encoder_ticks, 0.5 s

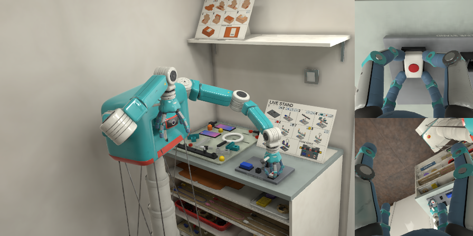R joints 92 66 -44 127 124 -108 1, 285 -209 453, 0 0 -100, 0 100 0, 126, tips 0 -73 123, 72 0 123, 0 72 123, -72 0 123. L joints 61 43 -78 68 -101 69 -110, 526 282 39, 0 1 -100, -86 -51 -1, 37, tips 0 25 123, 26 0 122, 0 -25 123, -25 0 123. Torso joints 564. Base. Camera 1040 -1264 961, -53 78 -34, 84 53 -11
3092,2794,1552,3496,3462,819,2054,126,0,-73,123,72,0,123,0,72,123,-72,0,123,2746,2533,1160,2827,899,2831,795,37,0,25,123,26,0,122,0,-25,123,-25,0,123,564,0,0,2048

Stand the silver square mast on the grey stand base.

3092,2794,1552,3496,3462,819,2054,126,0,-73,123,72,0,123,0,72,123,-72,0,123,2744,2531,1159,2823,898,2828,794,22,0,16,119,12,0,117,1,-11,117,-12,0,117,564,0,0,2048
